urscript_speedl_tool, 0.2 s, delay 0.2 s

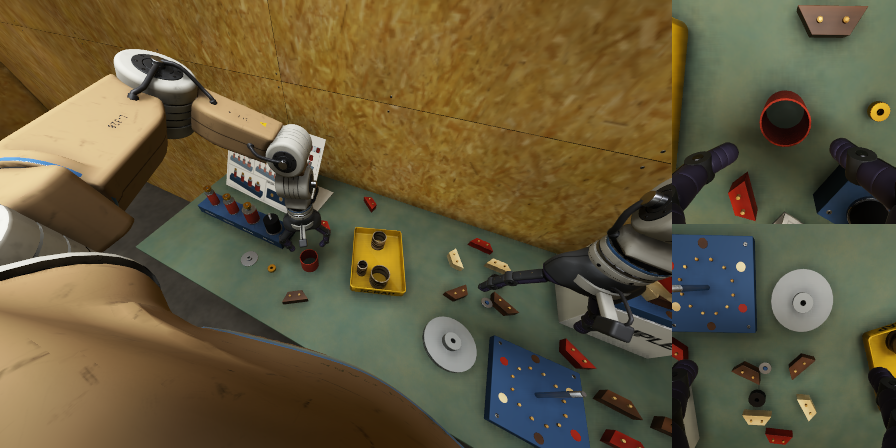R 338 390 130, 0 100 0, -88 0 47, 126, tips 0 -74 146, 0 74 147. L -83 542 349, 0 100 0, -98 0 -18, 69, tips 0 43 144, 0 -42 145. Base. Head 28 51. Camera 652, 0 78 62, 100 0 0

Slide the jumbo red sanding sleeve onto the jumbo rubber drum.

speedl(in_tool([0.000, 0.000, 0.000, 0.00, 0.00, 0.00]), a=5) # right
rq_move(0) # right
set_thumb([0.000, 0.000, 0.000]) # right
set_index([0.000, 0.000, 0.000]) # right
speedl(in_tool([0.001, 0.000, 0.012, 0.00, 0.00, 0.00]), a=5) # left
rq_move(116) # left
set_thumb([0.000, 0.000, 0.000]) # left
set_index([0.000, 0.000, 0.000]) # left
set_base([0.000, 0.000, 0.00])
set_head([0.00, 0.00])
